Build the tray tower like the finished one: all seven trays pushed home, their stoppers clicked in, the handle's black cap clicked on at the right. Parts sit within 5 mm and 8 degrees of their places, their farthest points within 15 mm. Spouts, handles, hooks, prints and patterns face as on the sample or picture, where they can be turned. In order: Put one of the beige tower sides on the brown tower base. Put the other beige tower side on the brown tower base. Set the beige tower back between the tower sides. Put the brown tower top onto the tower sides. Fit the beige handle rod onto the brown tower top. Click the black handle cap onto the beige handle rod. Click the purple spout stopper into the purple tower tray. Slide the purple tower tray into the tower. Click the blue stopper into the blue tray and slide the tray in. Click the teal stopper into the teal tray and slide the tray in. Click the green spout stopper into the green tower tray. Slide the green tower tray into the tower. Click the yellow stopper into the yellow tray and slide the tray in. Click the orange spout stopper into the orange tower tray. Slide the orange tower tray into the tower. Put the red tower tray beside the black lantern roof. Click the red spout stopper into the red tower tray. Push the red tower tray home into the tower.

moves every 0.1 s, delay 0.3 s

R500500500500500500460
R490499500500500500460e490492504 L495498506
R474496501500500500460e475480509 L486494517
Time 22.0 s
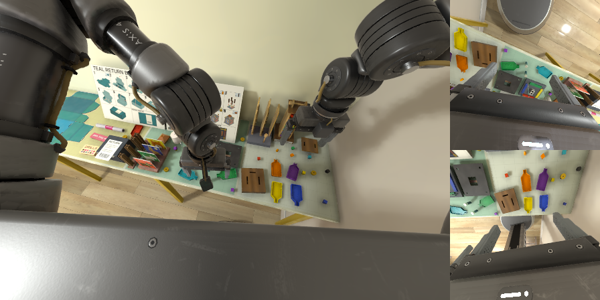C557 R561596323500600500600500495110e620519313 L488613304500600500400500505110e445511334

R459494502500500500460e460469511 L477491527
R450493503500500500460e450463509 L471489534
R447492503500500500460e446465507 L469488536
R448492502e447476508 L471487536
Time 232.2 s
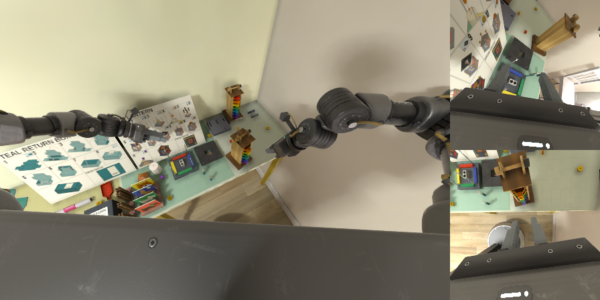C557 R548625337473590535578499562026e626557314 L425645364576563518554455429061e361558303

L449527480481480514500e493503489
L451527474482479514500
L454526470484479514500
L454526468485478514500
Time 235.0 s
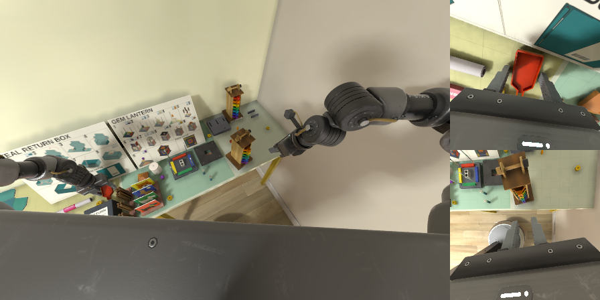C557 R549623336473590534578499562026e628551313 L345698317500600501583499555061e354574286

L500500500500500500460
L500500500500500500490
L500500500500500500490
L500500500500500500490
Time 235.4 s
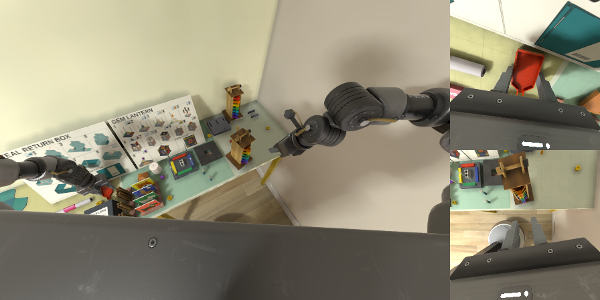C557 R549623336473590534578499562026e627551313 L345698317500600501583499555047e354574286

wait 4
R500484500 L500489500
R500467500e499466499 L500476500
R500455500e501449497 L500464499
R500450499 L500456498
R500448499e499450490 L502452499
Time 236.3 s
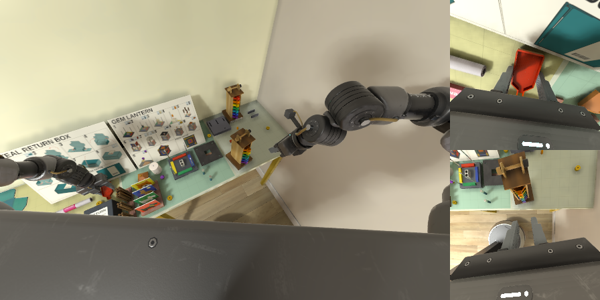C557 R549621336473590534578500562026e627549313 L345696317500600501583500555047e354572285

R500448499e499450486 L507451500
R500449500e502455483 L518455500
R500448501e502462482 L530462499
R500448500e501466482 L541473498
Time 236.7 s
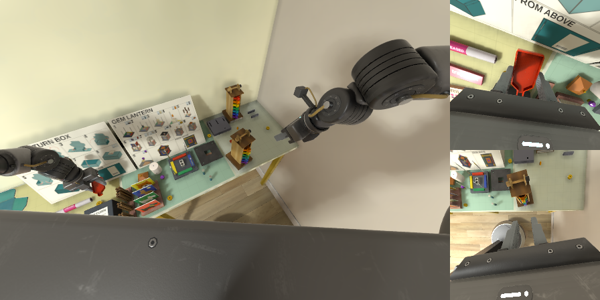C557 R549600336473590535578499562026e627528311 L345679317500600501583499555047e348561277

R500449500e501470482 L548483498
R500455501e500476485 L551489498
R500465501e499478486 L550492498
R500480501e499483489 L545493498
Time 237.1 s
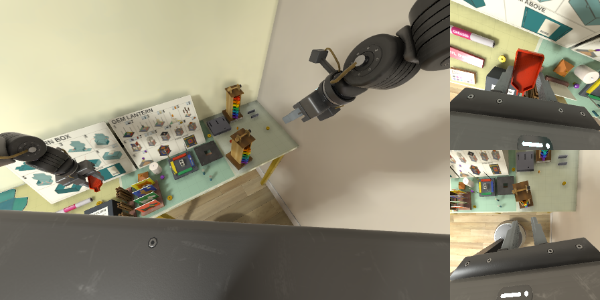C557 R549578336473590534578499562026e627511303 L356663316500600501583500555047e345554269

L536494499
L521496499
hold
hold
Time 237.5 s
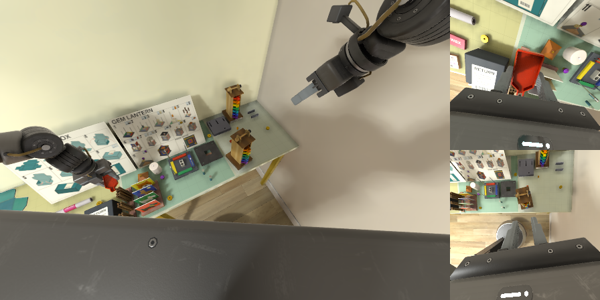C557 R549563336473590534578500562026e627501297 L377659315500600501583500555047e346554275

hold
hold
hold
B500500505
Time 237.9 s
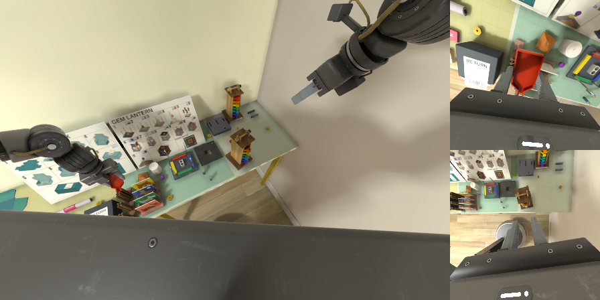C557 R549563336473590534578500562026e627501297 L382658315500600501583500555047e347554277

B500500519
R499499500 B500500537
L498501499 B500500549
R496499500 B500500550
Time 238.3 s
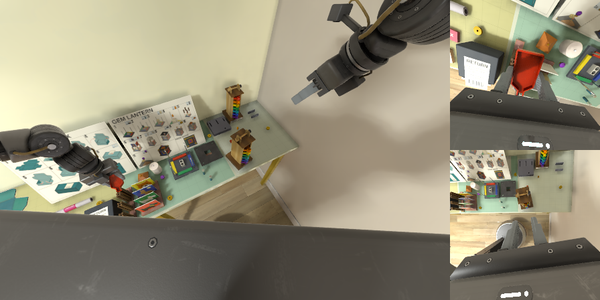C557 R549563336473590534578499562026e627501297 L382658315500600501583500555047e347554277

B499500540
B499500522
R504500499500500501500 L503498500 B494500506
R506501499 L504498501 B482500499
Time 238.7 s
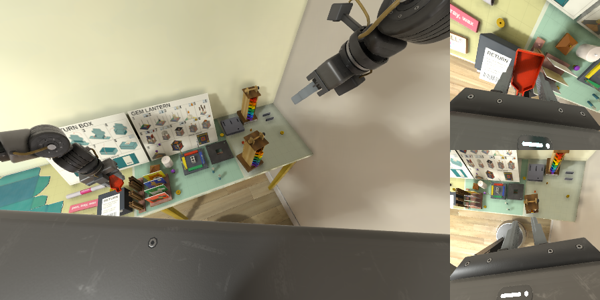C557 R549563336473590534578499562026e626501299 L382658315500600501583499555047e347554275

B466500501
B456499509
B453499510
B459499508
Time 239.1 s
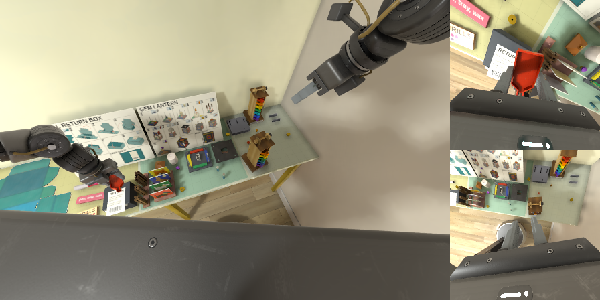C557 R549563336473590534578500562026e627501295 L382658314500600500583500555047e347554275

B473499507
B490499504
B500499492
B502499473
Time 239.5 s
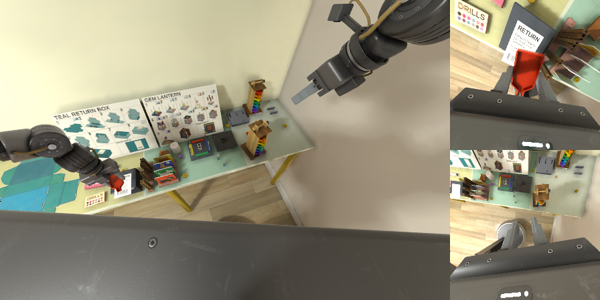C556 R549562337473590535578499562026e628501300 L382658316500600501583499555047e348555280

R501500501 L501500502 B501499455
L502497496 B500499443
B500499435
L502498499 B500499431
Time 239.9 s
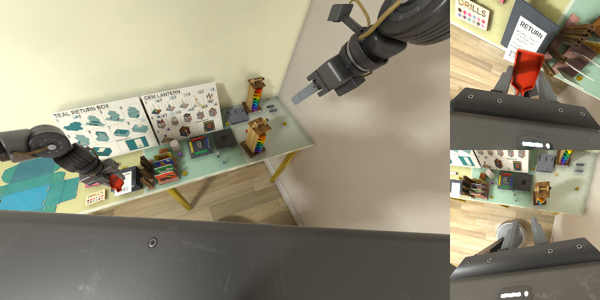C557 R549564336473590534578500562026e629501292 L382659314500600500583500555047e349554278

R502502503 B500499432
B500499434
B501499440
B501499451
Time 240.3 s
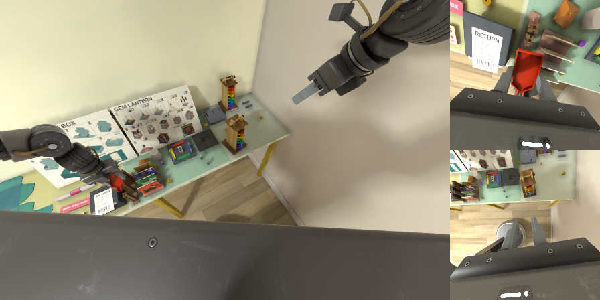C557 R549563336472590535578500562026e629501294 L382657316500600501583499555047e348555282

R500498497 B500499465
R499499499 L500500498 B500499480
L498501499 B503499494
R496500502 L497501499 B514499501
